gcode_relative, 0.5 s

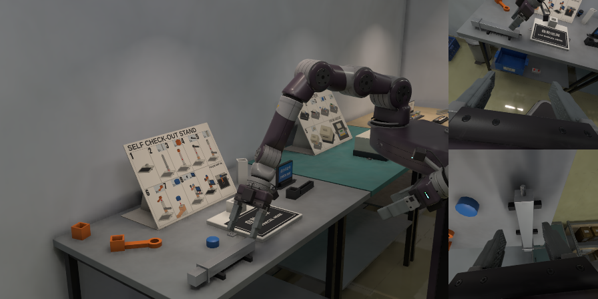R 623 -55 84, 46 27 -85, -61 79 -7, 64. L 334 211 220, 48 -65 -59, -79 -61 2, 94. Base. Camera 1049 1122 676, -29 -92 -27, -95 31 -1

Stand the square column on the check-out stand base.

T1 G91 G1 X19.8 Y20.5 Z-7.9 A3.8 B0.9 C-4.5 S61.0
